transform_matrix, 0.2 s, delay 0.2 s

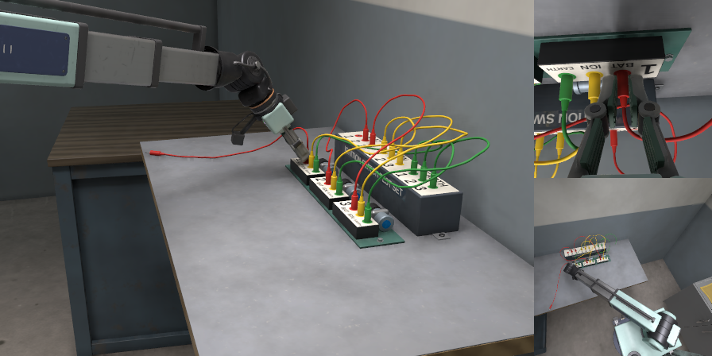R 760 409 55, 59 2 -81, 0 100 2, 11. Base. Camera 343 -805 478, 25 90 -35, 96 -27 0
matrix: -0.808 0.001 0.589 0.760 0.013 1.000 0.016 0.409 -0.589 0.020 -0.808 0.055; gripper: 0.011
base: 0.000 0.000 0.000

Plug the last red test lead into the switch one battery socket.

matrix: -0.825 0.005 0.565 0.760 0.014 1.000 0.011 0.409 -0.565 0.016 -0.825 0.057; gripper: 0.000
